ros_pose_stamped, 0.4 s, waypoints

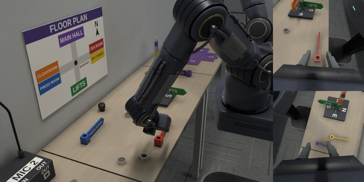R 411 -341 979, -13 36 -92, 94 33 0, 52. L 322 299 830, 3 -70 -71, -100 -5 0, 52. Base. Camera 17 1063 1381, 41 -80 -44, -90 -43 -4
right_pose: {position: {x: 0.4106, y: -0.3415, z: 0.9795}, orientation: {x: -0.567, y: -0.800, z: -0.112, w: 0.158}}
right_gripper: {position: 0.0522}
left_pose: {position: {x: 0.3222, y: 0.2990, z: 0.8295}, orientation: {x: 0.668, y: -0.639, z: 0.276, w: 0.264}}
left_gripper: {position: 0.0522}
base: {forward: 0.0000, left: 0.0000, turn_left: 0.000}

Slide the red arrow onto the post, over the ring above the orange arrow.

right_pose: {position: {x: 0.4106, y: -0.3413, z: 0.9796}, orientation: {x: -0.567, y: -0.800, z: -0.113, w: 0.159}}
left_pose: {position: {x: 0.3222, y: 0.2986, z: 0.7694}, orientation: {x: 0.668, y: -0.639, z: 0.276, w: 0.264}}
base: {forward: 0.0000, left: -0.0001, turn_left: 0.000}
